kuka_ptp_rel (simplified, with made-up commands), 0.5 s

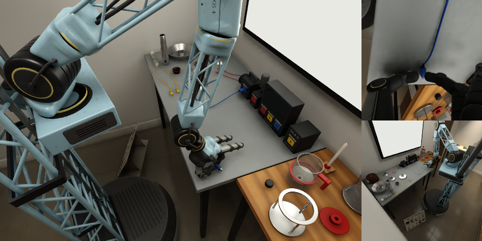R joints 35 56 -5 140 -17 -41 -27, 441 -272 825, 39 -15 -91, 92 12 38, 12, tips 0 -19 158, 30 125 157, 0 16 160, -30 125 157. Torso joints 646. Base. Camera 119 -599 1562, 33 61 -72, 84 -54 -6

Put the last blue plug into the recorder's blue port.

PTP_REL {A1 -0.12, A2 1.17, A3 -0.02, A4 -0.58, A5 0.22, A6 -0.58, A7 -0.08}
GRIP(12.0)
